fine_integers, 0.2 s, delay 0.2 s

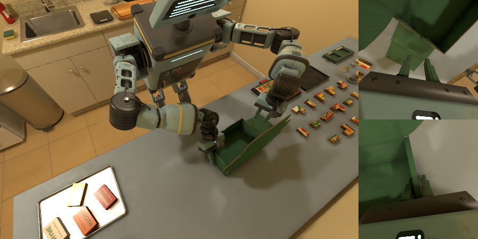R 591 -114 886, 56 -8 -83, 4 -99 12, 19. L 553 165 967, -2 0 -100, -91 -42 2, 32. Base. Camera 747 -371 1584, -50 27 -82, 50 87 -2
59138,-11360,88556,29084,1051,8790,1888,55322,16464,96730,26378,-16799,-241,3224,0,0,0

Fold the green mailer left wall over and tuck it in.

59616,-11732,86910,28800,946,9091,1809,54877,19917,96347,28739,-12640,-237,1228,13,-1,-1
